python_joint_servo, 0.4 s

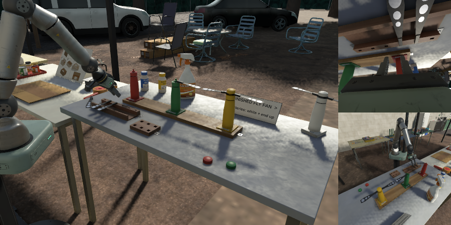R joints -41 16 3 126 28 1 -29, 410 371 94, 41 43 -80, -72 70 2, 31. Torso joints 501. Base. Camera 684 -920 566, 1 91 -41, 100 -1 0
arm.servo_j([-0.723, 0.284, 0.058, 2.203, 0.489, 0.023, -0.503])
arm.gripper.move(0.031)
torso.move(0.501)
base.move(0.000, 0.000, 0.000)

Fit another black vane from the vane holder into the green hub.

arm.servo_j([-0.413, 0.315, 0.427, 2.272, 0.416, -0.100, -0.553])
